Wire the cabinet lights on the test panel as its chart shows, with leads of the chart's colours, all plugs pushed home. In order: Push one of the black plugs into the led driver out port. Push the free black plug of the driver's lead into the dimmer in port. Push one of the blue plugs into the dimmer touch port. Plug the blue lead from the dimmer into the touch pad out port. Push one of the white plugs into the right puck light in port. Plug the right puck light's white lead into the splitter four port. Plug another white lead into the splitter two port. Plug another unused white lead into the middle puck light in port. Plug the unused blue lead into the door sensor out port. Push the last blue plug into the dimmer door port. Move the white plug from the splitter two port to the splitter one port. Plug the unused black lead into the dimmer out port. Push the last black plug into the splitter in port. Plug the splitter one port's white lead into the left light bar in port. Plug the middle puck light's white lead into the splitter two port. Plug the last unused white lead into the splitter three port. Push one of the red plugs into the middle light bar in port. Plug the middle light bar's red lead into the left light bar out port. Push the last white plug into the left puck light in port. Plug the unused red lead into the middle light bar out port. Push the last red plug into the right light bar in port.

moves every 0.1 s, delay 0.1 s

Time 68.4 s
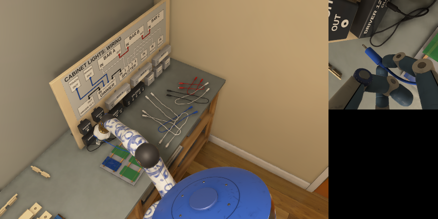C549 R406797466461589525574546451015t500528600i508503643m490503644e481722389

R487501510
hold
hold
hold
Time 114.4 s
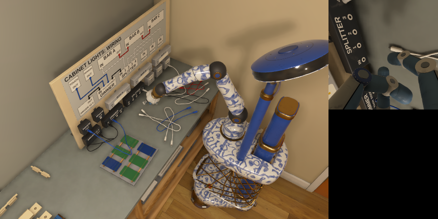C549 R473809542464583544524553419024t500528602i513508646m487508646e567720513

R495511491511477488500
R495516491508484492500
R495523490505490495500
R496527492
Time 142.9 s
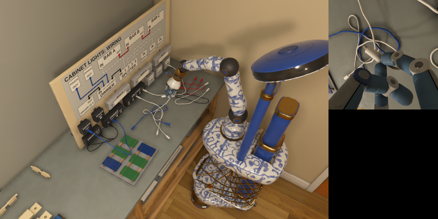C549 R507808560459591495591541503014t500528601i509500645m494499642e584713512

R519504549503526499500
R517507551503526500500
R514509552503525502500
R511510553503523503500
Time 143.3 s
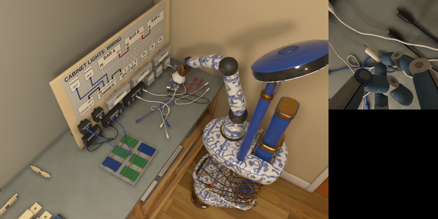C549 R514811582460591513586542470014t500528601i509500645m494499642e581714516

R506512553502519503500
R501513554502516503500
R494516555502511502500
R487517554502507501500
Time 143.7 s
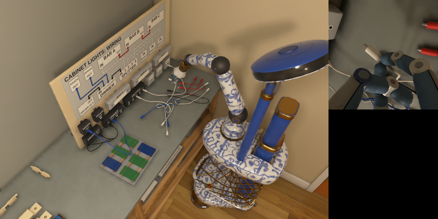C549 R515816604461589524575546453014t500528601i509500645m494499642e571721525

R480517547
R477515537
R476512527
R478510520
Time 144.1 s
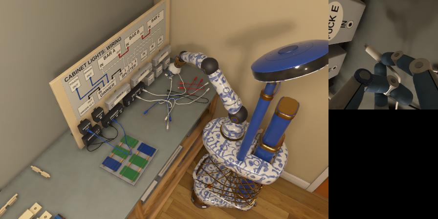C549 R508822620462589525574546451014t500528601i509500645m494499642e563731535

R486506510
hold
hold
hold
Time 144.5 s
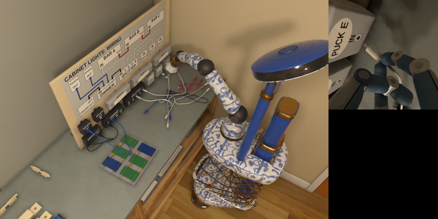C549 R503824623461589526574547451014t500528601i509500645m494499642e559737539

R500500501
hold
hold
hold
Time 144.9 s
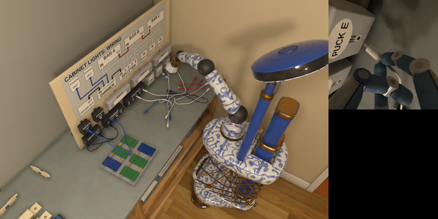C549 R503824624461588526574547451014t500528601i509500645m494499642e559737539

R498500503499497499500
R497500505499495498500
R496500506499495498500
R496500505499496499500
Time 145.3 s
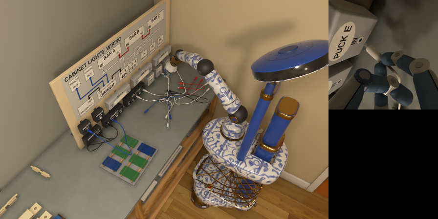C549 R502824625462589523577545454014t500528601i509500645m494499642e558738541

R496500504
R496500503
R495499503
R494499504
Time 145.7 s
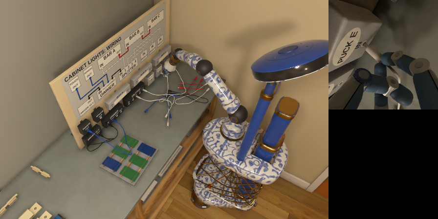C549 R500824627462590522578544456014t500528601i509500645m494499642e557741544

R496500503500500500500
R497500502
hold
hold
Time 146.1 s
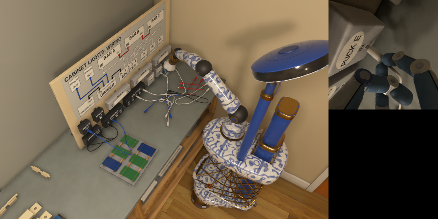C549 R500824627462590521578544456014t500528601i509502645m494501642e557742544

R495499502
R493499503
R491499504
R490498505
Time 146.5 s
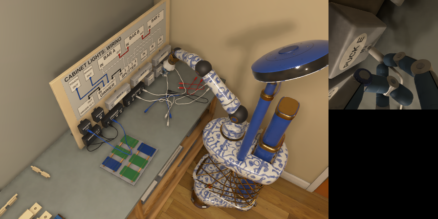C549 R498824628462590521578543456015t500528601i509506646m493504643e556744545

R489498506
R489499507t500500502
R491500505i489493494
Rt500500501i489492494
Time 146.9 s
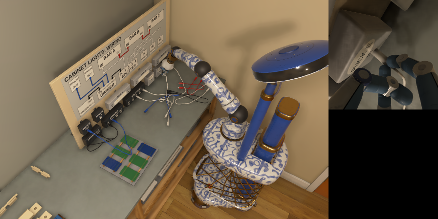C549 R497823629463590521579543455019t500528602i509510646m492508644e555746546

Rt500500498
hold
Ri504502500m502498497
Ri508504499m492504499
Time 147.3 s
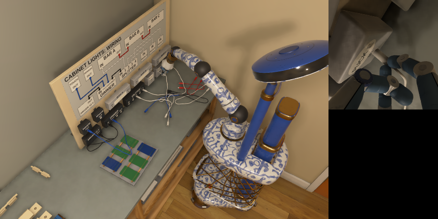C549 R496823629463590521579543455021t500528601i509512647m492509644e555746546

hold
Rt500500501i510501499m491503499
Ri506500500m493503500
Rt500500502i501498501m497500502
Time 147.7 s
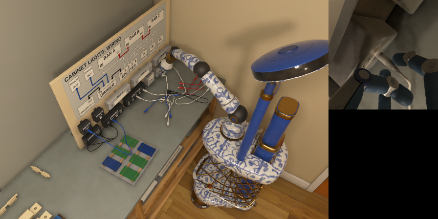C549 R495823630462590521578544456033t500528601i519515645m484512642e555747546

Ri497496501m500498503
Rm502497503
Ri498497500m501498502
Ri499498500m501498501
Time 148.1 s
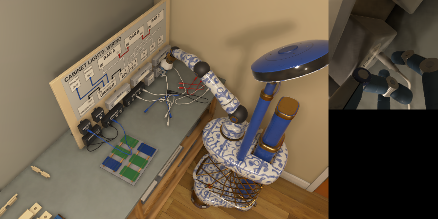C549 R495823630462590522578544456030t500528603i517511646m483511646e555746546

Rm500499501
hold
hold
R509490494
R518480487
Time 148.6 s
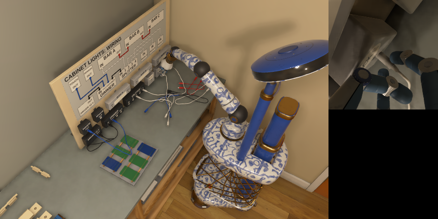C549 R495823630462590521578544456029t500528603i516510646m483510647e556744545

R526473479
R530472475
R532475472499496498500
R530481471499491497500
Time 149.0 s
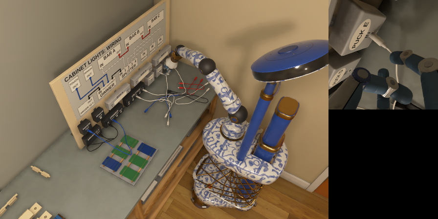C549 R506812621461590522578545456029t500528603i516510646m483510647e564730535

R525488474498485496500
R520493477497479495500
R516497481497474495500
R513499482497471496500
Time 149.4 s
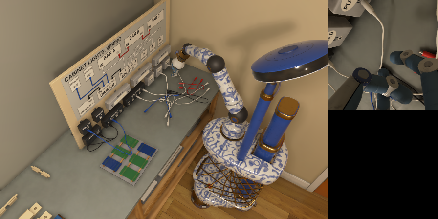C549 R516808610462592511589539476029t500528603i516510646m483510647e572724533

R512501485496471498500
R510503487496473499500
R507504491497477500500
R504503493497482501500
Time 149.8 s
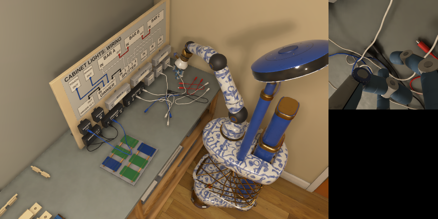C549 R520808603464593494593536507029t500528603i516510646m483510647e573725536

R502502496498490501500
R501501499
hold
hold
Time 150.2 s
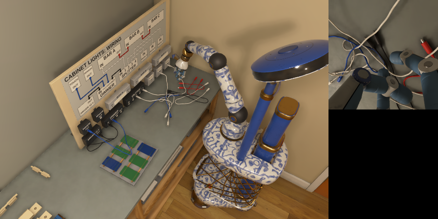C549 R521809601465593486590538522029t500528603i516510646m483510647e574726539

hold
hold
B500505500
B500514500
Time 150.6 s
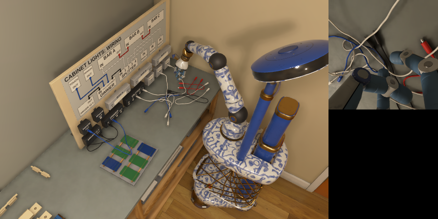C549 R521809601465593486590538522029t500528603i516510646m483510647e574726539

B500525500
B500534499
B500542499
B500547499
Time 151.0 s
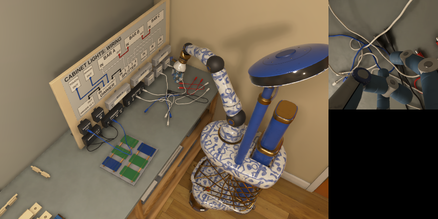C549 R515809592465592486590538521029t500528603i516510646m483510647e566726527

B500551499
B500554499
B500554499
B500551499
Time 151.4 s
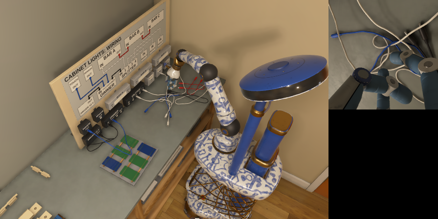C549 R503809574465593486590538521029t500528603i516510646m483510647e554726509

B500547499
B500540500
B500532500
B500522500
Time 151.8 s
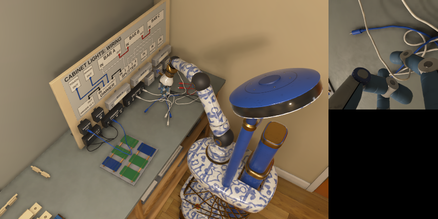C549 R492809558465593486590537521029t500528603i516510646m483510647e544726495

B500512500
hold
hold
hold
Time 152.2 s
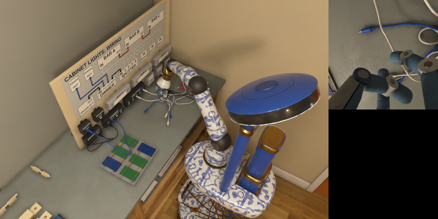C549 R490809555465593486590537521029t500528603i516510646m483510647e542726492

hold
hold
hold
hold
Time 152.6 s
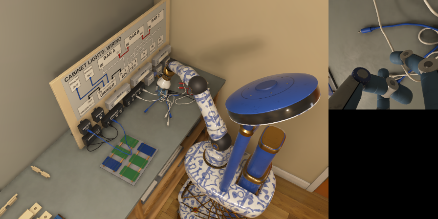C549 R490809555465593486590538521029t500528603i516510646m483510647e542726492

hold
R499500500500499500500
R495499499499493501500
R490499498498486502500
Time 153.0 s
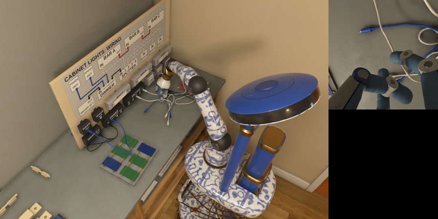C549 R489809555465592484589538525029t500528603i516510646m483510647e542727493

R487500499497480504500
R486501499497475505500
R485502501496472507500
R483504501496472509500
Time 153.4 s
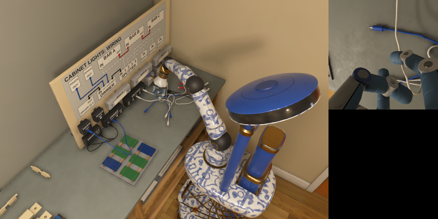C549 R484809554468589468573545551029t500528603i516510646m483510647e539735502

R483507501496475510500
R483510501496479510500
R484517501496485507500
R484524500498491505500
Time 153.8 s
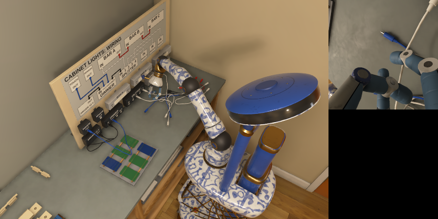C549 R476814554470583453548556568029t500528603i516510646m483510647e535749513

R489527500499496503500
R494525500
R498516500
hold
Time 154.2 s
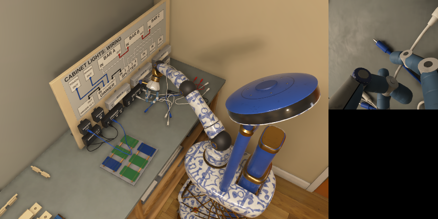C549 R473824554469582451544558569029t500528603i516510646m483510647e533756516

R500500500
hold
R499501499
R497508494500499500500
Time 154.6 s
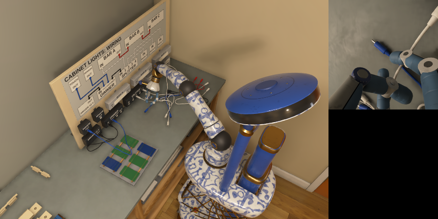C549 R473824554469582452544557569029t500528603i516510646m483510647e533755515

R494516490500498500500
R494519490
R496517493
R498513496
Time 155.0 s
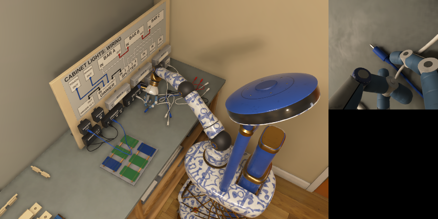C549 R471830550470582451543558570029t500528603i516510646m483510647e531756515

R499511499
hold
R500503500
Ri501503502m500503501
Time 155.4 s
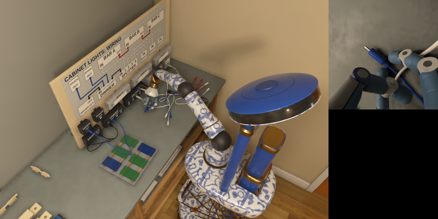C549 R471833550470582451543557570027t500528603i516508646m484508646e530757515

Ri501504502m500505501
Ri491498501m510499501
Ri483492491m515494494
Ri484493491
Ri488494491m509496494
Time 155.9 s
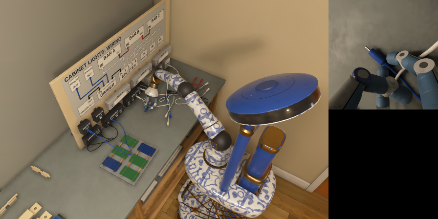C549 R471834550470582451543557570015t500528603i507504644m491505645e530757515

Ri492499495m508499496
Ri492500496m507501497
R500500500t500500499i492501496
Rt500500498
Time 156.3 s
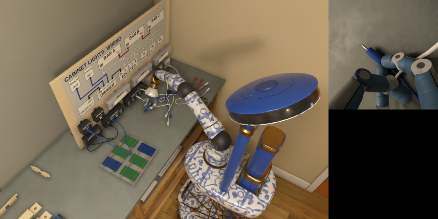C549 R470834550470582451543557570014t500528603i507502642m492503644e530757515

Ri492500496m507500497
hold
hold
Ri490495494m510495494
Rt500500501i485492488m516492489
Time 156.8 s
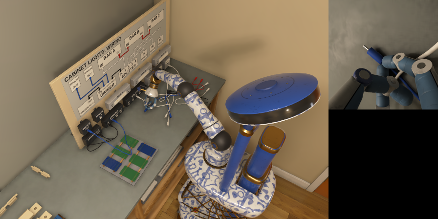C549 R470834550470582451543557570014t500528601i507503643m492504644e530757515

Rt500500502
Ri485496490m514496491
Ri484499491m513500494
Rt500500498
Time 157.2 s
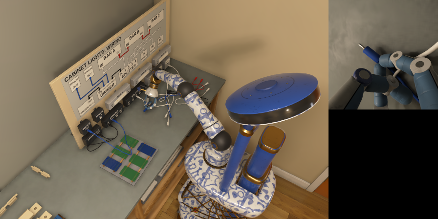C549 R471834550470582451543557570013t500528603i507498641m493498641e530757515

Rm512501494
hold
hold
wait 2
R500499499
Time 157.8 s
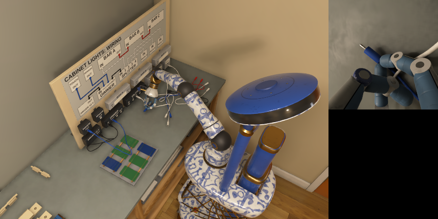C549 R470834550470582451543557570013t500528600i507499642m493500642e530757515

R499497498500499500500
R499496496500498500500
R499496496500498500500
R499495496
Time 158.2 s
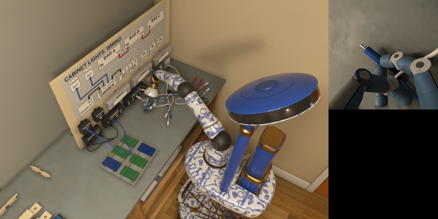C549 R470833549471582451541557571012t500528600i507500642m493500642e530756514

R498495496500498500500
R498495496
R499496496500498500500
R499496496
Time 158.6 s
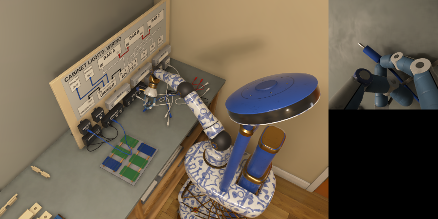C549 R470831547472582450540557572012t500528600i507500642m493500642e530755513

R499495496500498500500
R499495496
R499496496500498500500
R498497495
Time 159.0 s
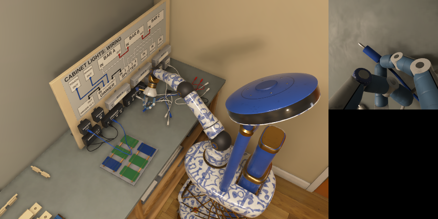C549 R469829545473582449538557573012t500528600i507500642m493500642e529754512

R498497495500498500500
R499497495
R498497495500499500500
R498497495500498500500
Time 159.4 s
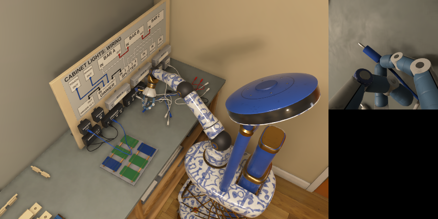C549 R469828543474582449537557573012t500528600i507500642m493500642e529753511

R498497495
R498498495500498500500
R498498494
R498498494500498500500
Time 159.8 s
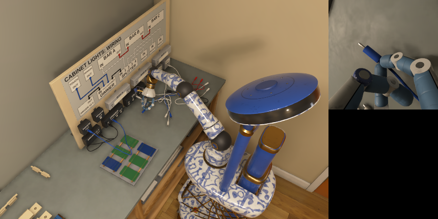C549 R468827541476582448535557575012t500528600i506500642m493500642e529753510

R499497495
R499497495500498500500
R498497495
R498497495500498500500
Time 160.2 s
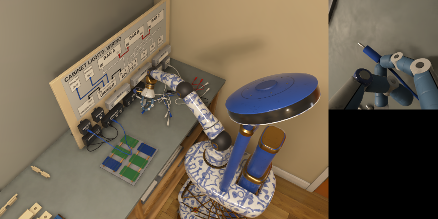C549 R467826539477582448533557575012t500528600i506500642m493500642e528751509

R498498495
R498498495500499500500
R498498494500499500500
R498497494
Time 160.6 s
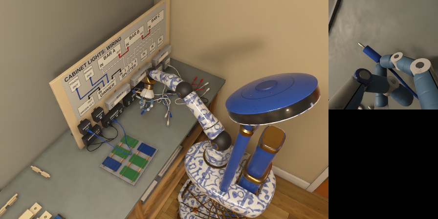C549 R466825537478582448531557576012t500528600i506500642m493500642e528750508

R499498494499499500500
R499498495499498500500
R498499495
R498498495
